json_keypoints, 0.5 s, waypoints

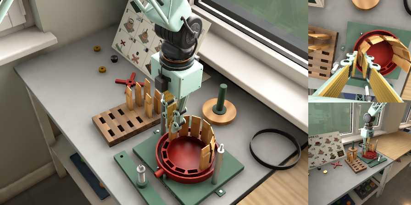R 802 105 115, -1 0 -100, -1 -100 0, 15. Base. Camera 319 -409 906, 44 55 -71, 78 -63 -1
{"arm": {"points": [803.2, 105.2, 235.5, 802.6, 122.3, 115.4, 802.3, 87.2, 115.5]}, "base": [0.0, 0.0, 0.000]}

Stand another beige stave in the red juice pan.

{"arm": {"points": [802.7, 119.5, 348.6, 804.0, 137.1, 228.6, 799.3, 102.4, 228.6]}, "base": [0.0, -0.2, 0.000]}
